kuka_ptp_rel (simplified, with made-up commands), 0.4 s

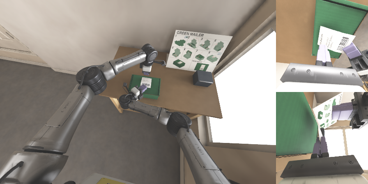R joints 51 -4 -87 75 -29 -114 4, 552 37 121, 81 -57 -12, 14 -1 99, 0. L joints 78 8 -82 57 77 -89 -41, 650 40 162, 0 0 -100, -100 -2 0, 0. Torso joints 382. Base. Head 12 63. Camera 222 13 691, 45 9 -89, 20 -98 0

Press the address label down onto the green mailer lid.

R: PTP_REL {A1 -5.16, A2 -2.04, A3 3.91, A4 -4.69, A5 -6.51, A6 3.96, A7 -0.41}
R: GRIP(0.0)
L: PTP_REL {A1 0.05, A2 0.14, A3 0.00, A4 0.08, A5 0.01, A6 -0.06, A7 -0.06}
L: GRIP(0.4)
